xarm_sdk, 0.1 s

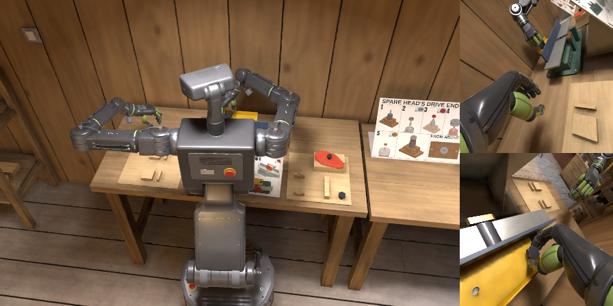R 503 -2 145, 2 -5 -100, -45 89 -6, 26, tips 13 26 124, 24 67 126, 6 67 125, -10 40 62, -21 40 56. L 402 352 168, 13 -23 -97, -48 84 -26, 24, tips 15 -27 124, 21 -66 126, 5 -66 125, -13 -67 121, -27 -68 110. Base. Camera -1079 -141 1501, 69 6 -72, 5 -100 -3
right.set_servo_cartesian([502.6, -2.2, 144.7, -176.6, -0.2, -153.5])
right.set_gripper_position(229)
right.move_thumb(13.2, 26.2, 124.1)
right.move_index(24.2, 67.2, 125.5)
right.move_middle(6.1, 67.0, 124.9)
right.move_ring(-9.6, 40.0, 61.6)
right.move_little(-20.8, 40.0, 55.6)
left.set_servo_cartesian([401.7, 351.7, 167.8, -164.9, -0.1, -150.2])
left.set_gripper_position(212)
left.move_thumb(15.2, -27.1, 123.8)
left.move_index(20.9, -66.2, 125.7)
left.move_middle(4.5, -65.8, 124.8)
left.move_ring(-12.7, -66.7, 121.3)
left.move_little(-27.3, -68.4, 109.5)
base.move(0.0, 0.0, 0.0)

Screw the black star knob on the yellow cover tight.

right.set_servo_cartesian([502.2, -1.9, 144.7, -177.0, 0.1, -174.9])
right.set_gripper_position(99)
right.move_thumb(17.2, 42.2, 120.1)
right.move_index(22.2, 57.7, 123.5)
right.move_middle(6.1, 60.4, 122.9)
right.move_ring(-9.6, 40.0, 58.6)
right.move_little(-20.9, 40.5, 53.6)
left.set_servo_cartesian([401.6, 351.5, 167.9, -164.9, -0.1, -150.2])
left.set_gripper_position(215)
left.move_thumb(15.2, -27.2, 123.8)
left.move_middle(4.5, -65.9, 124.8)
left.move_ring(-12.8, -66.3, 121.2)
left.move_little(-27.4, -68.5, 109.5)
